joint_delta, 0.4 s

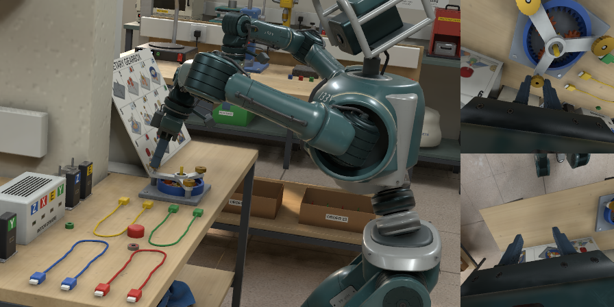R joints 119 56 -96 113 -68 101 -123, 386 -237 173, 0 0 -100, -1 100 0, 60. L joints 111 21 -108 98 -89 77 -92, 495 58 73, 29 6 -95, -20 98 0, 25. Torso joints 311. Base. Camera 38 1747 574, 16 -95 -26, -98 -19 9

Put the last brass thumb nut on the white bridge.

L490499493504487490508475 B500500500
